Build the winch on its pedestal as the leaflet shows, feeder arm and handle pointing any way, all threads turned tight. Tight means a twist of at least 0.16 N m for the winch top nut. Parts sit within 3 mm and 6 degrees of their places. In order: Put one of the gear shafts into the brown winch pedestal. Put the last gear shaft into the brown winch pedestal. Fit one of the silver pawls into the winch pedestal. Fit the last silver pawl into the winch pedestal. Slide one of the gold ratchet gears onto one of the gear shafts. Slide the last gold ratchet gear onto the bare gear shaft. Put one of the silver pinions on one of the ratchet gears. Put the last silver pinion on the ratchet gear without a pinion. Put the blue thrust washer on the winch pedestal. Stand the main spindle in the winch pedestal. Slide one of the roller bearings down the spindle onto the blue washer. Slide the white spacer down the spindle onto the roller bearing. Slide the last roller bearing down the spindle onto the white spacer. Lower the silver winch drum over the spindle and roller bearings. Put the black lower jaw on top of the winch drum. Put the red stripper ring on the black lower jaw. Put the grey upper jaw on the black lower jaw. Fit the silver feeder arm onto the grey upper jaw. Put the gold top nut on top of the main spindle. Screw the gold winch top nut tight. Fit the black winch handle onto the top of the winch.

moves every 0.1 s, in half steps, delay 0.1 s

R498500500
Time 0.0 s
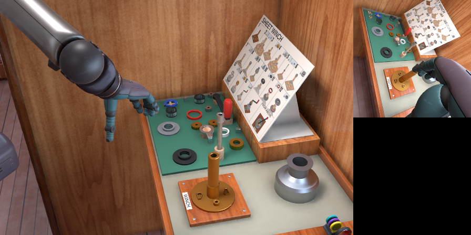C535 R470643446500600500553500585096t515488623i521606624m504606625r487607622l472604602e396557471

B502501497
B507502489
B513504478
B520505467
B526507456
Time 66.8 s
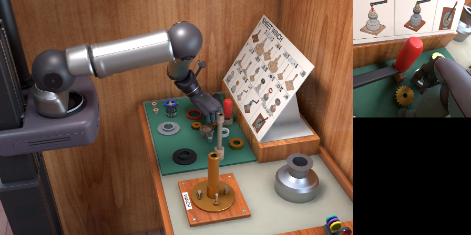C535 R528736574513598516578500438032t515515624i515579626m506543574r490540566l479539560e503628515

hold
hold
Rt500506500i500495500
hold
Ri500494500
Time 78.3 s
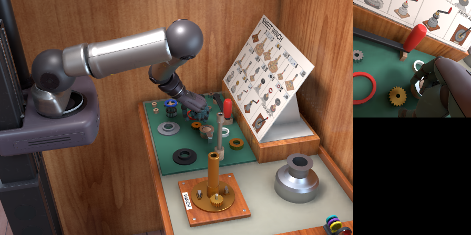C535 R512729569502599510599500485030t515515624i515578626m507543574r490540566l479539559e502620501

hold
R499514504
R501526508
R501534510
R499530508
R499526506
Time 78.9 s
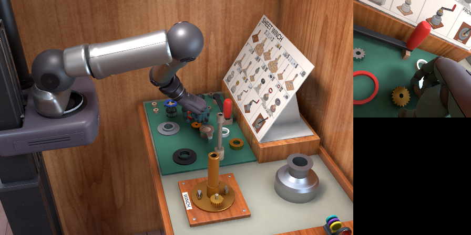C535 R512733570502599510599500485030t515515624i515578626m507543574r490540566l479539559e503624504

R499522504
R500514502
hold
hold
Rt500505500i500495500
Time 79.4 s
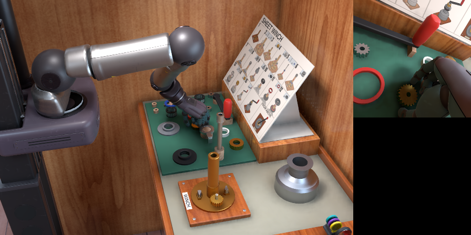C535 R513737571502599510599499485030t515515624i515578626m507543574r490540566l479539559e503627505

hold
Rt500505500i500495500
Rt500504500i500494500
Rt500504500i500494500
Rt500504500i500494500
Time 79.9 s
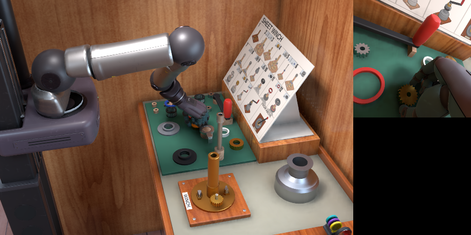C535 R513737571502599510599499485021t515521624i515571626m507543574r490540566l479539559e503627505

Rt500502499i500496499
Rt500507499i501492498m500500499r500500498l500500499
Rt501512498i502487497m500500497r500500497l500500497
Rt501513497r500500497
Rt501514497i502486497m500500497r500500497l501500498
Rm500500497r500500497l501501498
Rm500500497r500500497l501501498
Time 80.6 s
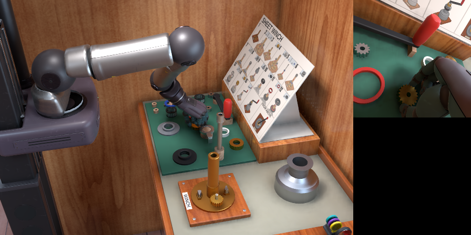C535 R513737571502599510599500485019t515522624i516569626m507543570r490540562l479540556e503627505

Rm500500497r500500497l500500498
Rm500500497r500500497l500500498
hold
Rm500500497r500501498l500501498
R498486498500502500500
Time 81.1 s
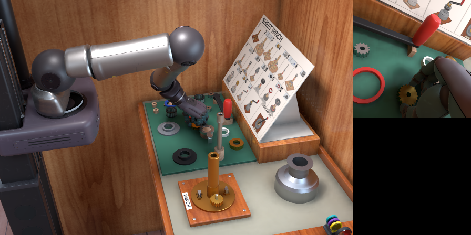C535 R513737571502599510599499485019t515522624i516569626m507543565r491540558l479541552e503627505

R500464498500508500500
R504448486500524500500m500501499r499501499l500501499e498474486
R506444469500550500500
R507452444502570502500
R506466422500582500500m500501499r500502499
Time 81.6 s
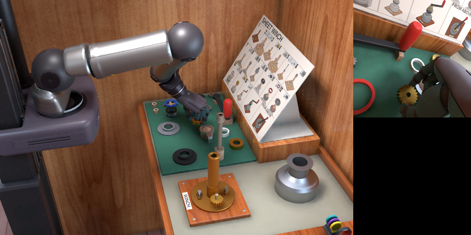C535 R514728567504599510592500461019t515522624i516569626m507544563r490541556l478542551e503622503

R506476406500586500500
R505484398500588500500e501512458
R505486394500590500500
R503486394500590500500
R503486394498588502500
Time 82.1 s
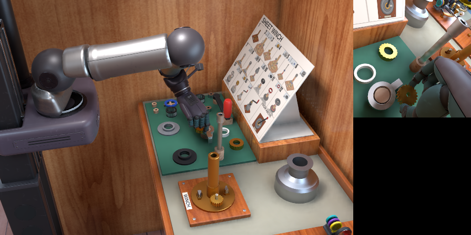C535 R515724546510599506549500413020t515522624i516569626m507545562r490543556l478542551e503623494

R505486396500588502500
R505486394500588500500e489508426
R505486396500588500500e486510420
R505486396500588500500
R505486396500588502500
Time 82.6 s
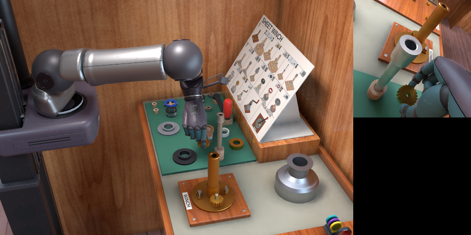C535 R517722523511599499485501401020t515522624i516569626m507545562r490543556l478542551e500625478

R505486396498588502500
R505486396500588500500
R507488398500586500500e466510417
R507488400500582500500
R505498414500566500500
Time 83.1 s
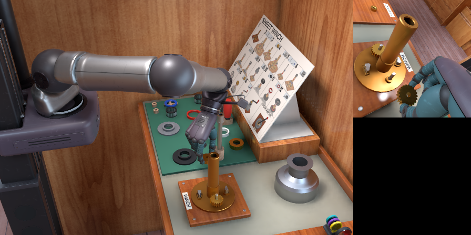C535 R518719501507599493428500430020t515522624i516569626m507545562r490543556l478542551e494625460

R507512432500540500500
R503520458t502514497
R501516480
hold
hold
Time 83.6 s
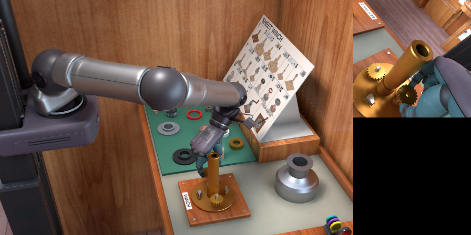C535 R519722491506599492417500444020t516522624i516569626m507545562r490543556l478542551e491627454

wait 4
R498498502
hold
hold
R500500502498500502500
R500504502
R500510502498500502500
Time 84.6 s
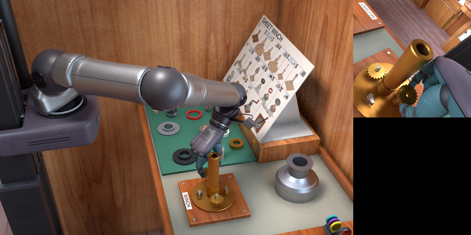C535 R519722492505599491417499444020t516522624i516569626m507545562r490543556l478542551e491627455

R500514502
R500520500
R498526500
R498530500
R498530500
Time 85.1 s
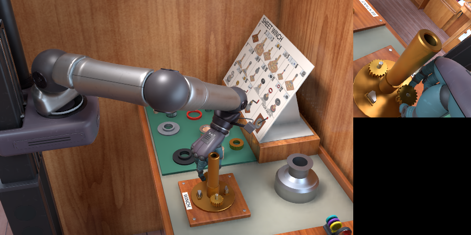C535 R519727492505599490417499444020t516522624i516569626m507545562r490543556l478542551e492631456

R498524500
R498520500
hold
hold
hold
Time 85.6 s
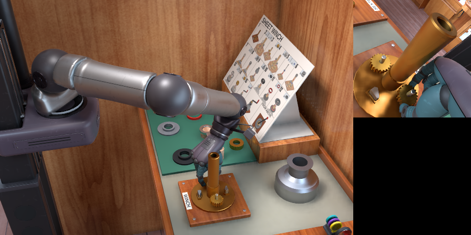C535 R519731492505599490417499444020t516522624i516569626m507545562r490543556l478542551e493633457

R498500500t501510498i500490497
Rt500503499i500496499
Rt500499500i500501500
Rt500497500i501503500
Rt500495500i501505500
Rt499493500i500508500m500499505r500498504l500498504
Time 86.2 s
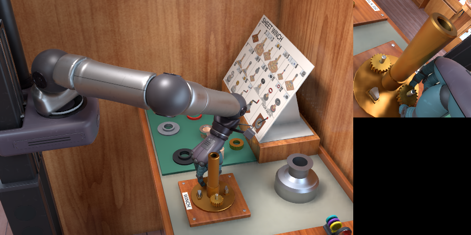C535 R519731492505599491417499444023t516520624i515572625m507545562r490543556l478542551e493633457

Rt500497500i500506500m500498507l500499503
Rt499499500i499503500m500498508r500498507l501498505
Rm500500506l500500503
Ri500499500m500501504r500500504l500500503
Rm499501503r500500502l500500502
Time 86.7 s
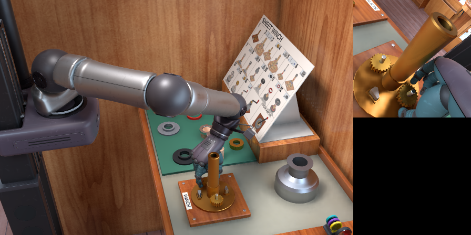C535 R519731492505599491417499444030t515516624i515578626m507543572r490540563l478540556e493633457

Rr500500502
Rm500500501r500500502l500500501
hold
Rl501500501
R495490505
R490472517500498500500
R483456538498486500500t500505500i500495500l500499501
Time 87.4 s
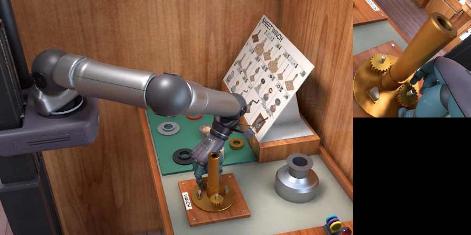C535 R519730492505599491417499444030t515516624i515577626m506544574r490541566l479540559e493632457

R479446568498468500500e516470536
R481448598498448498500t500505500e526472562
R484458625498432498500t500503500i500496500e537478591
R488476642499422496500t500501500i500499500e540486612
R493494648499416496500e540500630
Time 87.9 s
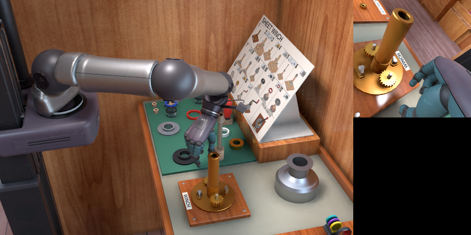C535 R516721511509599492439499420021t515521624i515571626m506544574r490541566l479539560e499626472

R497510651499416496500e533508635
R499516649499416496500e525514636
R501520649501416494500e516516631
R503520650501416494500
R505518650503418494500
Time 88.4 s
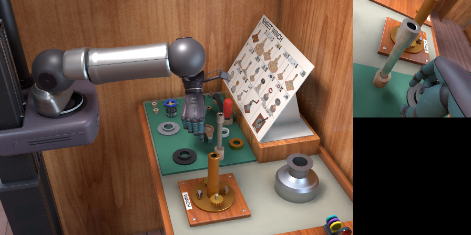C535 R516723544515599498498499400022t515521624i515572626m506544574r490541566l479539560e504628500

R509518648502420496500
R514516647504424497500
R520516646504426497500e484512591
R521514640504432497500e484518577
R522512628504438497500
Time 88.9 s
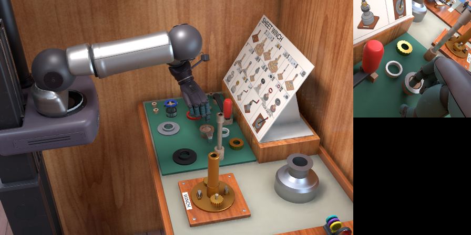C535 R520727577515598509553500415022t515521624i515572626m506544574r490541566l479539560e501631522

R519510607504448497500
R516506579504460497500
R510504550502474498500
R505500523
hold
